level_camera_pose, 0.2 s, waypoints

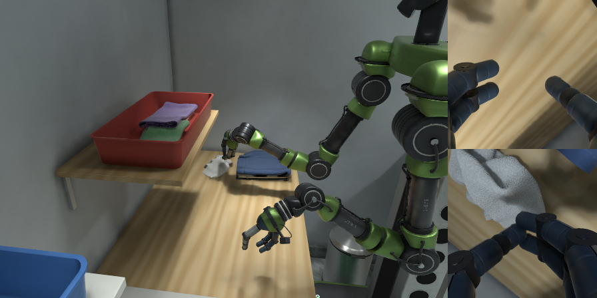R 7 677 1348, -24 91 33, 44 41 -80, 0, tips 0 -5 144, 12 3 146, -12 3 146. L 93 678 722, -43 90 5, -84 -38 -38, 42, tips 0 30 145, 12 -29 146, -12 -29 146. Base. Camera 806, 0 43 90, 100 0 0
R502669587476591533544541420000t500500500i500500500m500500500 L523669431457590505416462462042t500500500i500500500m500500500 B500500500

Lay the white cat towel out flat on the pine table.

R502671587t500501500i500499500m500499500 L523671431457590505416462462042
